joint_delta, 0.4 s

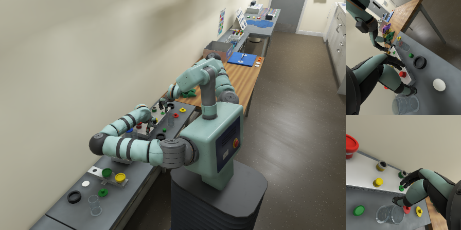R joints 123 71 -121 126 77 -74 130, 506 -226 920, 1 0 -100, 95 -32 1, 37, tips 13 14 104, 18 64 105, 3 64 105. L joints 87 47 -71 119 86 -64 34, 436 -22 918, 13 2 -99, -24 97 -1, 62, tips 12 -2 104, 17 -76 106, 3 -76 105. Torso joints 193. Base. Camera -326 794 1764, 50 -67 -56, -80 -60 2

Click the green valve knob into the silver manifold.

R438391500556442418710501t499501500i499500500m500500500 L428702531637566551407501t500500500i500500500m500500500 B500500500
